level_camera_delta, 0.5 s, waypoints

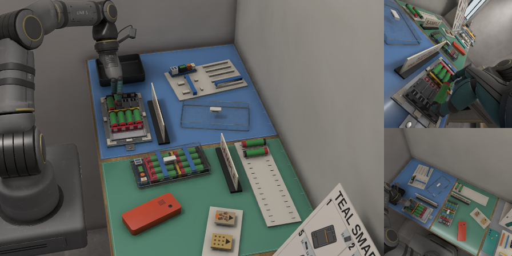R -194 985 1272, 0 100 0, 21 0 -98, 40, tips 13 4 104, 12 75 105, 6 37 55. Base. Camera 1043, 1 66 75, 100 -1 0

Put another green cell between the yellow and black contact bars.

R500504500497500500485t500507500i500493500m500500500
